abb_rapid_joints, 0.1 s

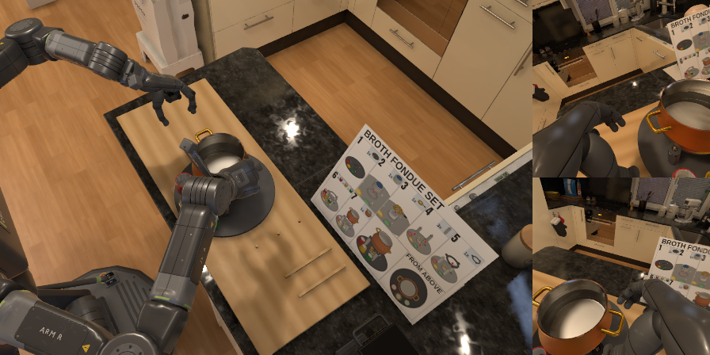R joints 92 58 -86 101 81 -51 58, 542 -194 229, 1 47 -88, 100 -2 0, 62, tips 15 8 124, 24 85 125, 6 85 125, -10 40 66, -21 39 60. L joints 82 35 -73 105 57 -76 78, 526 59 220, 2 -33 -94, -100 -5 0, 62, tips 15 -9 124, 24 -85 125, 6 -85 125, -10 -40 66, -21 -39 59. Torso joints 388. Base. Camera 312 -687 1074, 30 45 -84, 84 -55 0
T_ROB_R: MoveAbsJ [91.9,57.8,-85.9,101.4,80.6,-51.3,57.7], vmax, fine, tool0;
T_ROB_R: g_MoveTo 61.6;
T_ROB_R: Set_thumb [14.7,8.5,124.2];
T_ROB_R: Set_index [23.7,84.8,125.0];
T_ROB_R: Set_middle [6.4,85.3,124.5];
T_ROB_R: Set_ring [-9.6,40.1,65.8];
T_ROB_R: Set_little [-21.0,38.8,59.7];
T_ROB_L: MoveAbsJ [82.3,35.4,-72.6,105.0,56.8,-75.7,77.9], vmax, fine, tool0;
T_ROB_L: g_MoveTo 61.6;
T_ROB_L: Set_thumb [15.1,-8.6,124.2];
T_ROB_L: Set_index [23.9,-85.4,125.4];
T_ROB_L: Set_middle [5.9,-85.1,125.1];
T_ROB_L: Set_ring [-9.9,-40.4,65.7];
T_ROB_L: Set_little [-21.4,-39.4,59.1];
Set_torso [388.4];
Set_base [0.0,0.0,0.0];

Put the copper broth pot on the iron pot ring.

T_ROB_R: MoveAbsJ [91.8,64.7,-85.2,108.9,79.0,-51.7,62.2], vmax, fine, tool0;
T_ROB_R: g_MoveTo 62.1;
T_ROB_R: Set_thumb [14.7,8.6,124.2];
T_ROB_R: Set_index [23.6,84.8,124.9];
T_ROB_R: Set_middle [6.4,85.7,124.5];
T_ROB_R: Set_ring [-9.6,40.2,65.8];
T_ROB_R: Set_little [-20.8,38.7,59.8];
T_ROB_L: MoveAbsJ [79.2,46.7,-70.0,114.3,58.2,-73.3,79.8], vmax, fine, tool0;
T_ROB_L: g_MoveTo 61.9;
T_ROB_L: Set_thumb [15.2,-8.3,124.2];
T_ROB_L: Set_index [23.8,-85.6,125.4];
T_ROB_L: Set_middle [5.8,-84.9,125.1];
T_ROB_L: Set_ring [-9.7,-40.0,65.2];
T_ROB_L: Set_little [-21.2,-39.3,58.3];
Set_base [0.0,-0.1,0.0];
